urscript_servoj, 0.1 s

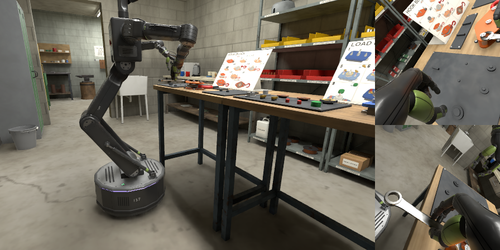R joints 83 41 -99 118 91 -45 -18, 351 -27 925, -1 1 -100, -2 100 1, 15, tips 15 31 124, 24 61 126, 6 61 126, -10 42 56, -22 41 51. L joints 79 76 -79 129 70 -59 31, 419 240 998, 0 -1 -100, -89 45 0, 15, tips 15 -26 125, 15 -67 125, 7 -44 74, -10 -41 66, -21 -39 60. Torso joints 443. Base. Camera -160 -1472 996, 38 89 -26, 92 -39 1
servoj([1.4540, 0.7164, -1.7207, 2.0639, 1.5805, -0.7829, -0.3139]) # right
rq_move(215) # right
set_thumb([0.015, 0.031, 0.124]) # right
set_index([0.024, 0.061, 0.126]) # right
set_middle([0.006, 0.061, 0.126]) # right
set_ring([-0.010, 0.042, 0.056]) # right
set_little([-0.022, 0.041, 0.051]) # right
servoj([1.3718, 1.3202, -1.3782, 2.2451, 1.2210, -1.0219, 0.5391]) # left
rq_move(216) # left
set_thumb([0.015, -0.026, 0.125]) # left
set_index([0.015, -0.067, 0.125]) # left
set_middle([0.007, -0.044, 0.074]) # left
set_ring([-0.010, -0.041, 0.066]) # left
set_little([-0.021, -0.039, 0.060]) # left
set_torso([0.443])
set_base([0.000, 0.000, 0.0000])

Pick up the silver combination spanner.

servoj([1.4549, 0.7165, -1.7161, 2.0528, 1.5934, -0.7871, -0.3283]) # right
rq_move(255) # right
set_thumb([0.016, 0.045, 0.120]) # right
set_index([0.022, 0.054, 0.124]) # right
set_middle([0.005, 0.054, 0.123]) # right
set_little([-0.021, 0.041, 0.051]) # right
set_thumb([0.016, -0.026, 0.125]) # left
set_index([0.015, -0.068, 0.125]) # left
